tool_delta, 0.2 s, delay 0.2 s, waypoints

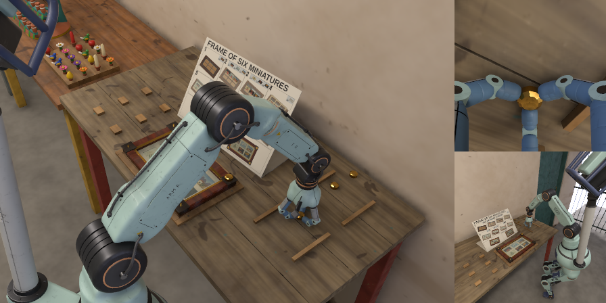R 224 1075 856, 0 100 1, -60 -1 80, 21, tips 0 -20 132, 16 9 132, -16 8 132. Base. Camera 1075, 1 69 72, 100 -1 0

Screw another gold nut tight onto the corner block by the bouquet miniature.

R532525457501500483485t500502499i496498498m504498498 B501500500
